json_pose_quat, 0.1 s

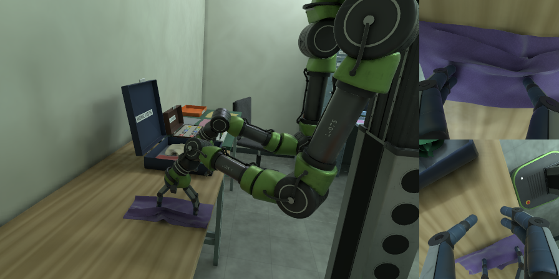R 464 -206 899, 0 0 -100, -94 34 0, 40, tips 0 -29 146, 12 28 147, -12 28 147. L 511 -7 836, -1 0 -100, 100 2 -1, 117, tips 0 70 145, 12 -65 147, -12 -65 147. Base. Camera 291 768 1356, 14 -94 -31, -99 -16 5
{"right": {"position": [0.464, -0.206, 0.899], "rotation": [0.001, -0.574, 0.819, -0.002], "gripper": 0.040, "thumb": [0.000, -0.029, 0.146], "index": [0.012, 0.028, 0.147], "middle": [-0.012, 0.028, 0.147]}, "left": {"position": [0.511, -0.007, 0.836], "rotation": [0.002, -0.702, -0.713, 0.005], "gripper": 0.117, "thumb": [0.000, 0.070, 0.145], "index": [0.012, -0.065, 0.147], "middle": [-0.012, -0.065, 0.147]}, "base": [0.000, 0.000, 0.000]}

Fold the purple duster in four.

{"right": {"position": [0.465, -0.206, 0.898], "thumb": [0.000, -0.030, 0.146]}, "left": {"position": [0.499, -0.006, 0.834], "rotation": [0.006, -0.705, -0.710, 0.008], "gripper": 0.115, "thumb": [0.000, 0.066, 0.146]}}
